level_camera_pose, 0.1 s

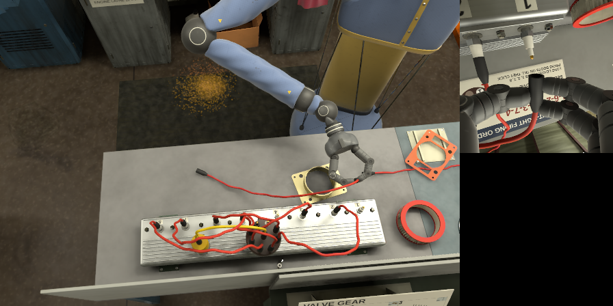R 389 1183 420, 34 22 -91, 92 -27 28, 9, tips 0 -17 157, 15 15 159, -15 13 159. Base. Camera 1350, -3 91 41, 100 3 0
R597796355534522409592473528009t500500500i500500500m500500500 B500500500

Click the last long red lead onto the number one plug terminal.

R600796349534513407593481532000t500521486i500481490m500482490
